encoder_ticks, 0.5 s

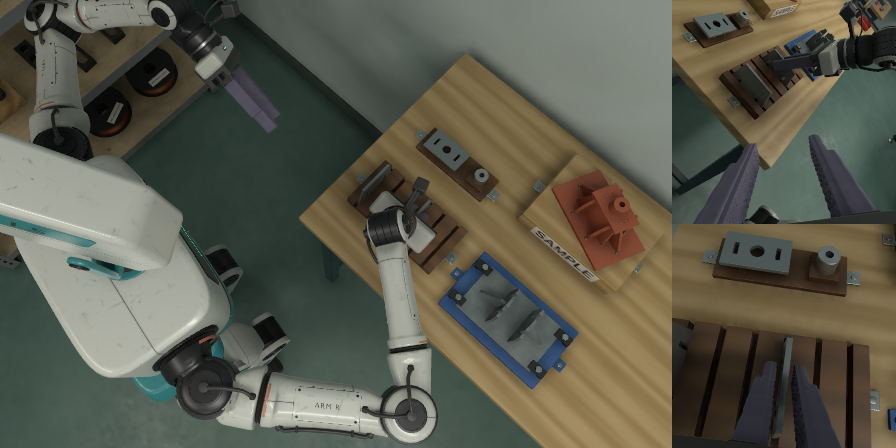R joints 87 47 -88 109 -116 73 55, 561 -177 60, 49 9 -87, 17 -99 0, 17. L joints 72 70 -50 123 119 -63 31, 400 121 226, 19 -78 -60, -42 -62 66, 53. Torso joints 346. Base. Camera 225 -338 1155, 16 22 -96, 81 -59 0
3041,2583,1052,3287,732,2879,2678,17,2864,2849,1479,3450,3403,1326,2401,53,346,0,0,2048

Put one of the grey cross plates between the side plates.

3060,2584,1065,3286,751,2904,2680,0,2864,2851,1479,3452,3403,1327,2401,53,346,0,0,2048
